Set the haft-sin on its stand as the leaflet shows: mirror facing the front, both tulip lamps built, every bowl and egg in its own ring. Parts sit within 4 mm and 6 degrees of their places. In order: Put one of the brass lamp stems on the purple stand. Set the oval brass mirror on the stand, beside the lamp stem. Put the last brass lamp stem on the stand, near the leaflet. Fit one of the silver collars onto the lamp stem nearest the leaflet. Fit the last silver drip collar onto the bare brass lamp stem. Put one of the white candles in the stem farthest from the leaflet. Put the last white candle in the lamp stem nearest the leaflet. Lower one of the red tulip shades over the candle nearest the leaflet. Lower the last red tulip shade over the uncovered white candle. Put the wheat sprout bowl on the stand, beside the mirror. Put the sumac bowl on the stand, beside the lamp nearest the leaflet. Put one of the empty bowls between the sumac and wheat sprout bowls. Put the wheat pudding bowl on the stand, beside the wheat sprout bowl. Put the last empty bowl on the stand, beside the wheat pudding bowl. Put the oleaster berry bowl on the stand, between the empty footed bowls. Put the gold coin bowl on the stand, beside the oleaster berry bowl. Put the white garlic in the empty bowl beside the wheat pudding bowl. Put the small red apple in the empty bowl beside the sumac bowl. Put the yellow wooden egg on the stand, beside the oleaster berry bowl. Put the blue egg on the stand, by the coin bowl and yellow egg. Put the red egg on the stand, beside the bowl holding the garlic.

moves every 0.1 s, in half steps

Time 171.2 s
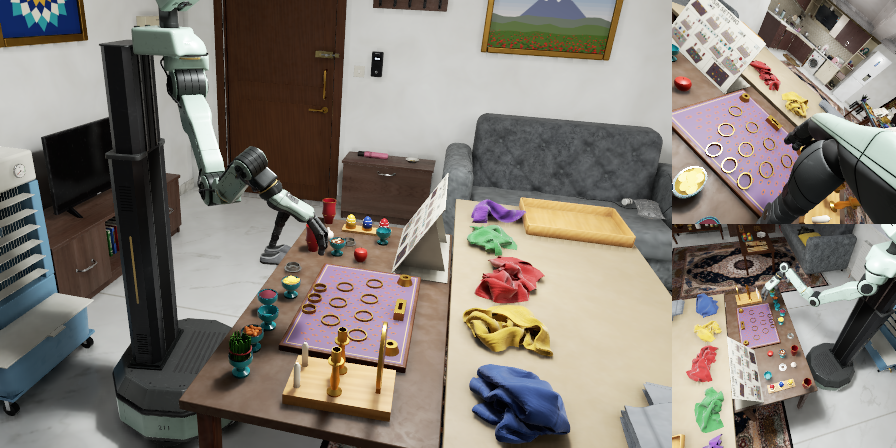C523 R484657582500600500600500494115t519487648i527625649m505626650r484626645e417641644

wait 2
Ri501500500m501500500r500488501
Ri502500500m502500500r500451492
Ri503500500m502500500r502429465
Rm502500500r503438437
Rr503470443
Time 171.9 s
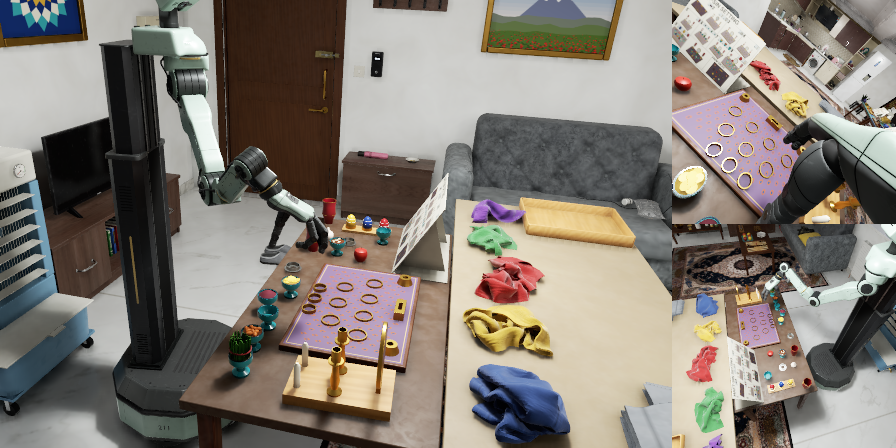C523 R484657582500600500600500494115t519487648i530625649m507626650r485555612e417641644

hold
Rr500500491
Rr500500498
B500500498
B500500493
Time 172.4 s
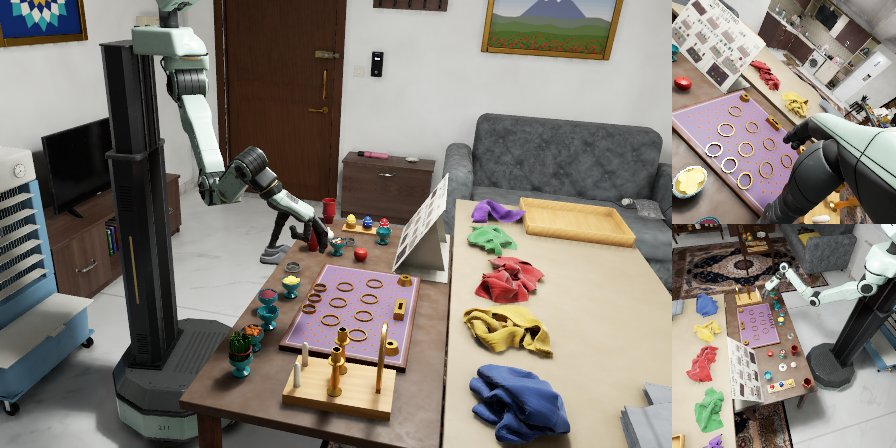C523 R484657582500600500600500494115t519487647i530625649m508626650r486548580e417641644

B500500486
B500500479
B500500472
R497500499 B500500466
B500500460
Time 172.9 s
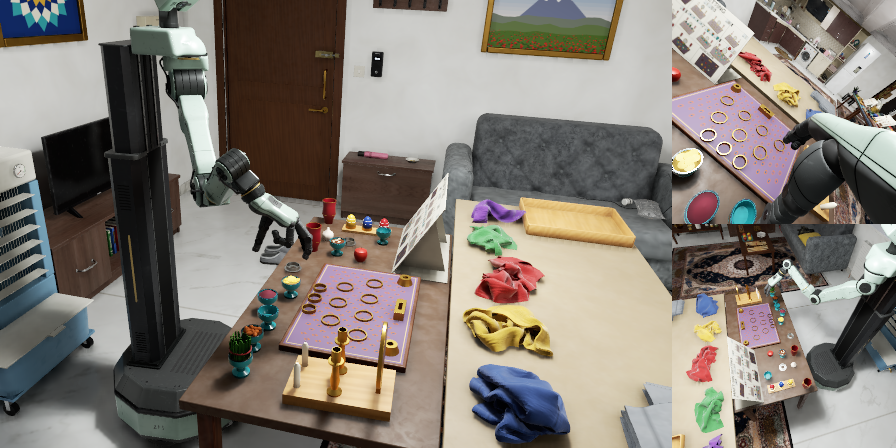C523 R472657571500600500599500485115t519487647i530625649m508626650r486548580e411641640

R499500498 B500500455
B500500450
B500500446
B500500442
R499498501 B500500438
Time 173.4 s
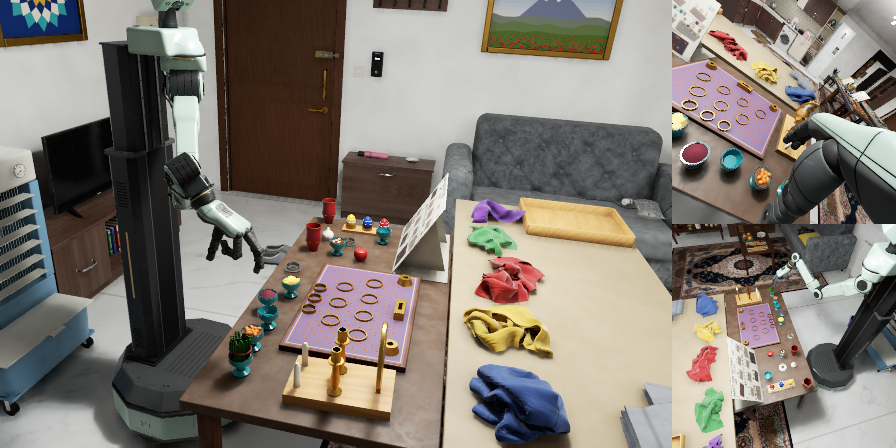C523 R442657552500600500594500466115t519487647i530625649m508626650r486548580e396641631

B500500436
B500500435
R500500500 B500500433
B500500433
B500500434
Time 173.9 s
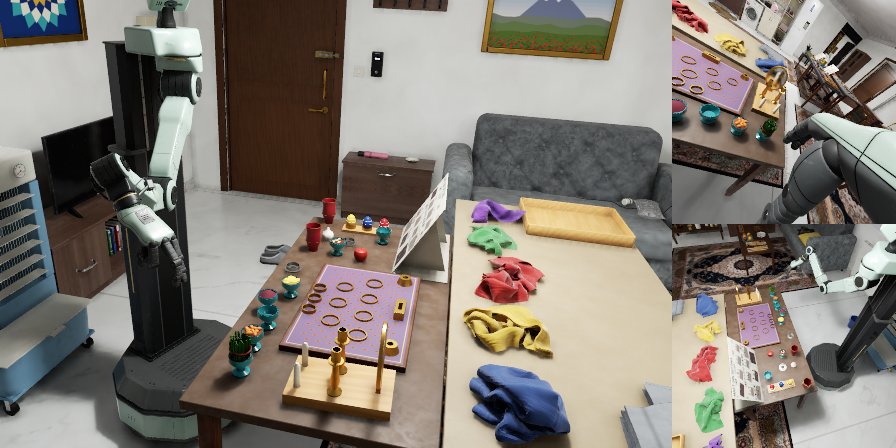C523 R398657537500600500582500443115t519487647i530625649m508626650r486548580e374641625

B500500435
B500500436
B500500438
B500500442
B500500446
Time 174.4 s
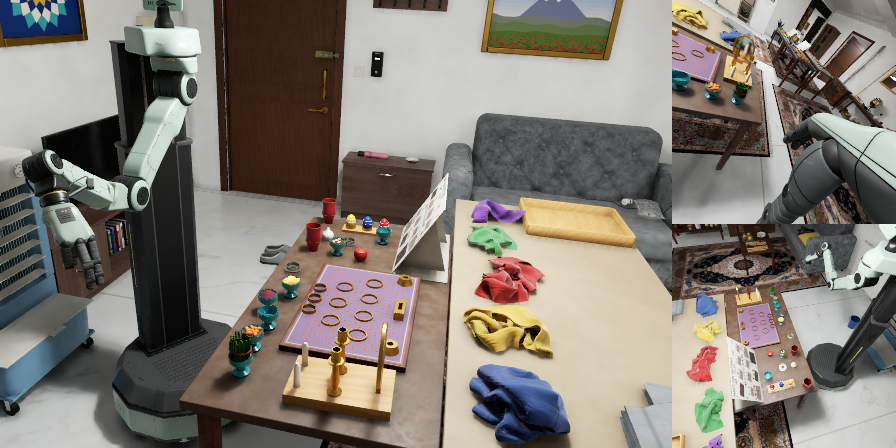C523 R355657533500600500566500425115t519487647i530625649m508626650r486548580e353641624

B500500451
B500500456
R502500500 B500500461
B500500467
R502500500 B500500473
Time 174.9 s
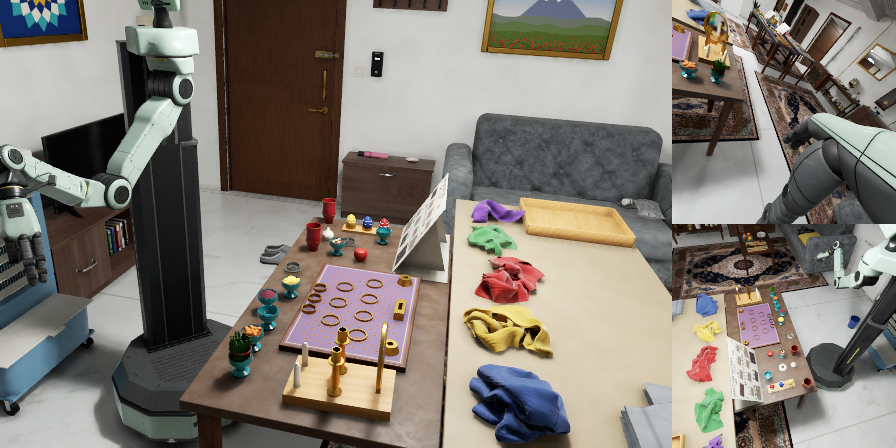C523 R326657536500600500553500415115t519487647i530625649m508626650r486548580e339641627

B500500479
R502500500 B500500486
R504500500 B500500493
B503500499
B511500500
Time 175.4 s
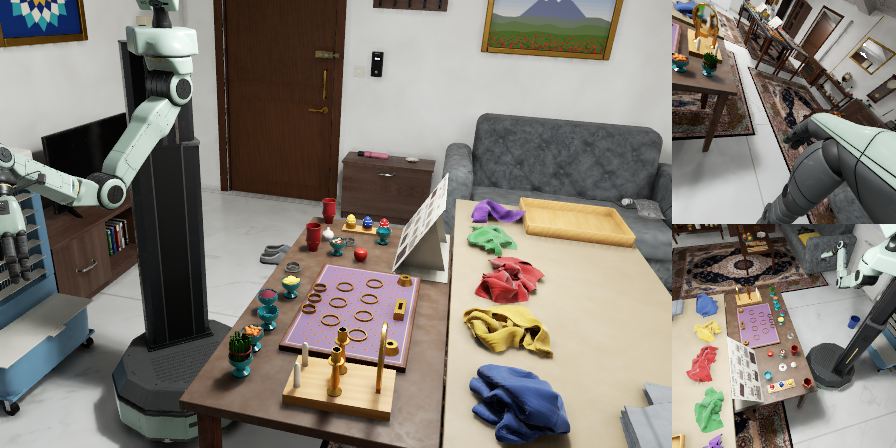C523 R318657538500600500549500413115t519487647i530625649m508626650r486548580e335641628

B522500501
B533500501
B541500500
B548500500
B553500500
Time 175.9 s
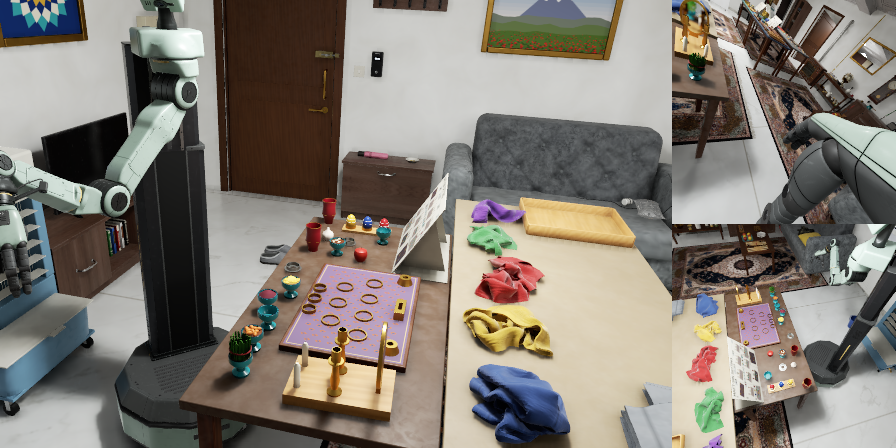C523 R328657521500600500549500413115t519487647i530625649m508626650r486548580e345641611

B556500500
R500500498 B556500500
B554500500
B550500500
B544500500
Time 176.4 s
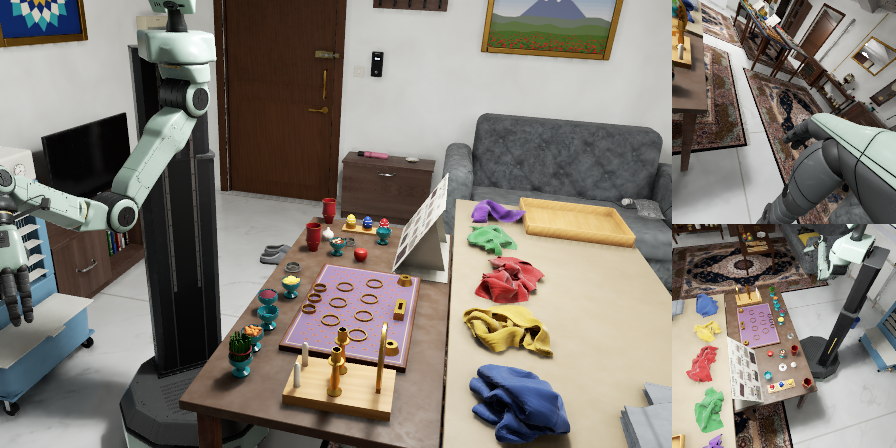C523 R342657494500600500549500413115t519487647i530625649m508626650r486548580e359641585

B536500500
B526500500
B516500500
hold
hold
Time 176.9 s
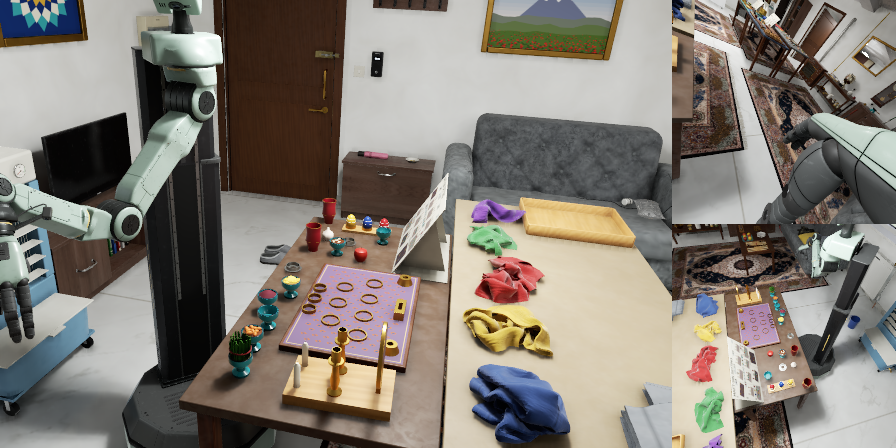C523 R349657483500600500549500413115t519487647i530625649m508626650r486548580e365641574

R520500504500496500500t500501500i500497501m500499500 B500500500
R546502504500494500500t500504501i500493501m500496500
R576508502500490500500t500507501i500490501m500492500
R596508504500486500500t500509501i500489500m500490500
R604506505500484500500t500511500i500490499m500489500
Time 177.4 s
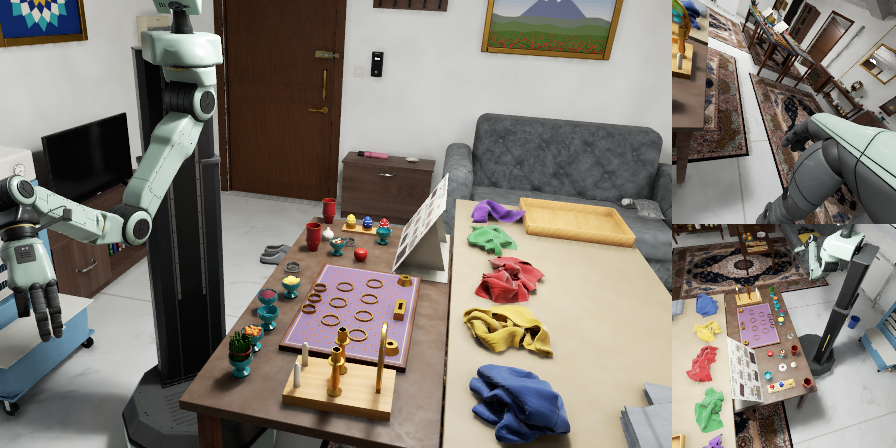C523 R364658484500600500555500417103t520494649i530614650m508618650r486548580e373645574

R606506507500484500500t500511500i500490500m500489500
R608508507500484500500t500511500i501490500m500489500
R610510505500482498500t500511500i501490500m500489500
R610508505500482498500t500511500i500489500m500489500
R608508505500484498500t500511500i500489500m500489500
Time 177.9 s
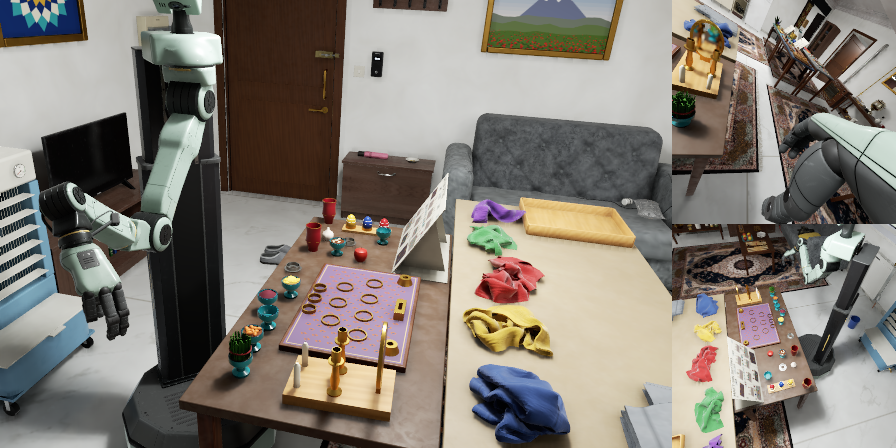C523 R391660486499600500567500426073t520509649i531600650m508603650r486548580e386650575

R606508505500484498500t500510500i500489500m500489500
R606508505500484498500t500510500i500495500m500489500
R608508507500484500500t500508500i500495500m500495500
R608508507500484500500t500502500m500496500
R608508505500484498500t500503500i500498500
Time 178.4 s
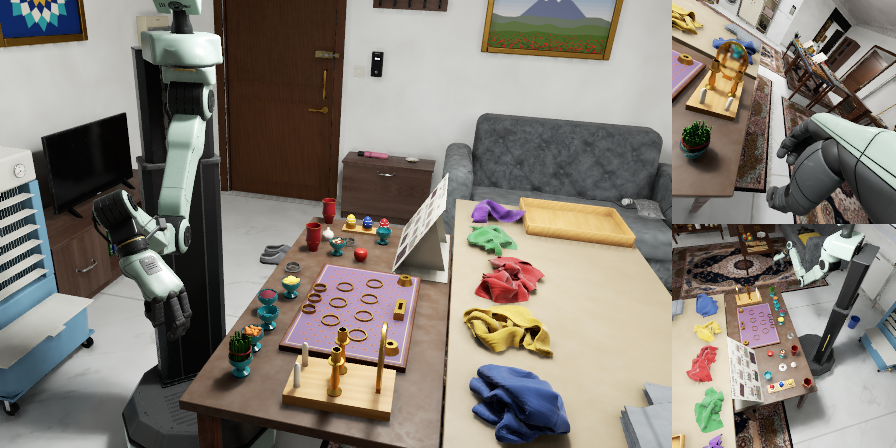C523 R424663488499600500579501438045t520524649i531587650m508588650r486548580e400651575

R606508505500484498500i500498500m500497500r500500499
R608508507500484498500t500508499i499496499m500495499r500500497
R608506507498484498500t500501500i500500499m501500500r501500500
R608506505498484500500i500501500r500500501
R608508505500484500500
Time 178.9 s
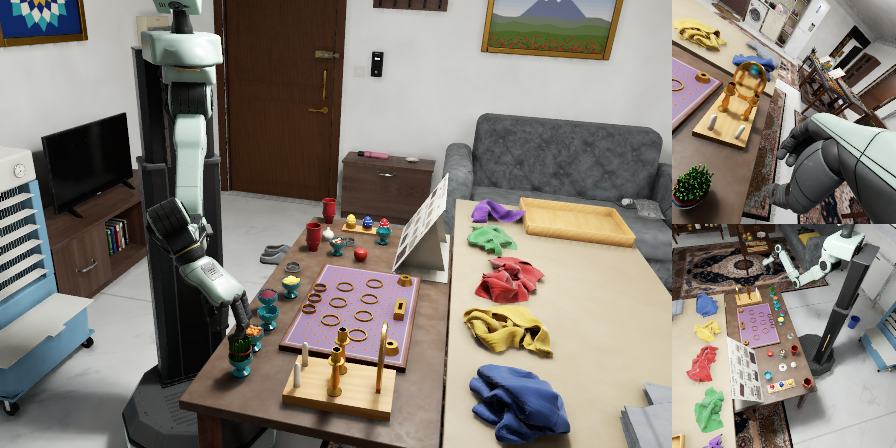C523 R454665489499600500587501451039t520527649i531585649m508586650r487548579e413649574

R608508505500484498500m500501500
R606508505498484498500
R606506505498484498500
R606508507498484498500
R608508505498484498500
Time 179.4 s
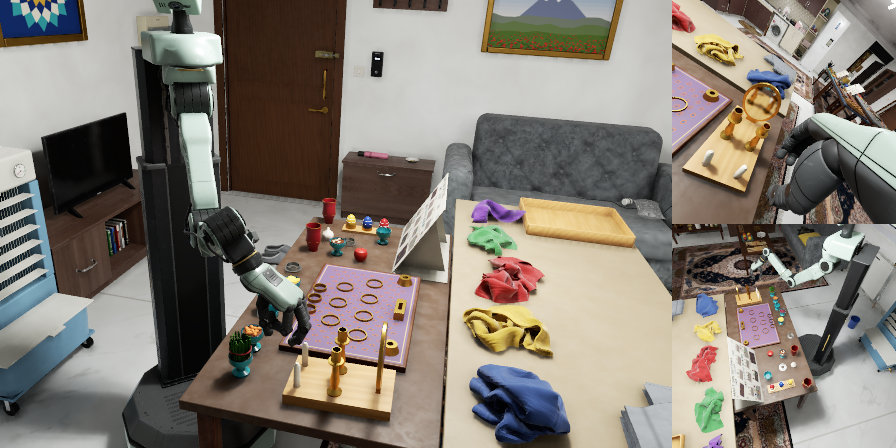C523 R485667491499600500594500466042t520526649i531586650m508587650r486548580e427643571

R606510505500484498500
R604514505500484498500
R596520504498486498500
R572524504498490498500
R542524502498494498500
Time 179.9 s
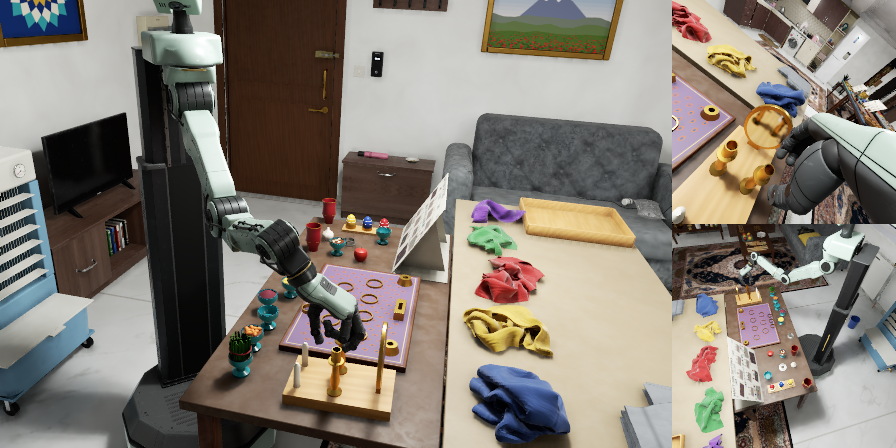C523 R511672492499600501598501479042t520526649i531586650m508587650r486548580e441632567

R516514499
hold
R498500500
hold
R500500498
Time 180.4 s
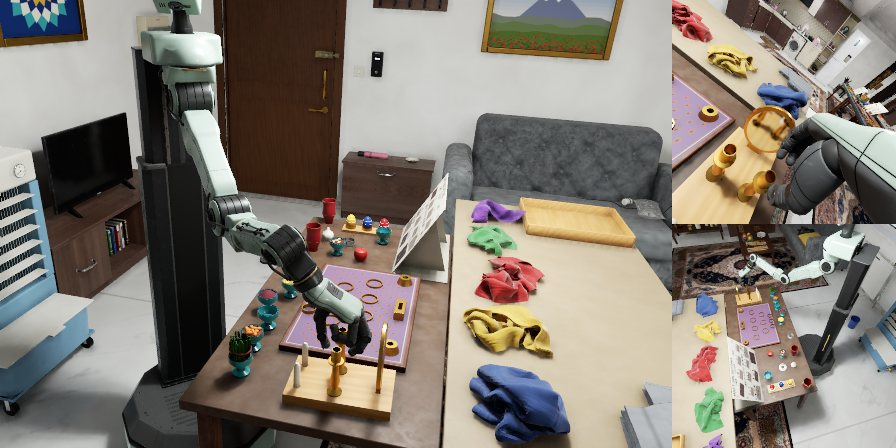C523 R514674492500600500598500480042t520526649i531586650m508587650r486548580e442632567

R495496488500506500500
R486490473500512500500
R477482458500522500500
R471478445500530500500
R467478437498532500500
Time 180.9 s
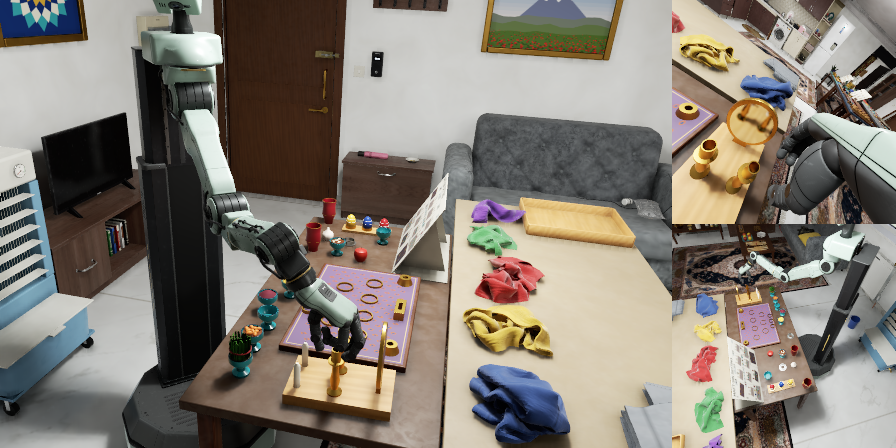C523 R509671483500600500594500465042t520526649i531586650m508587650r486548580e440629564

R467480435498534500500
R469484437500532500500
R471492443500530500500
R479502460498522502500
R488512477498512502500
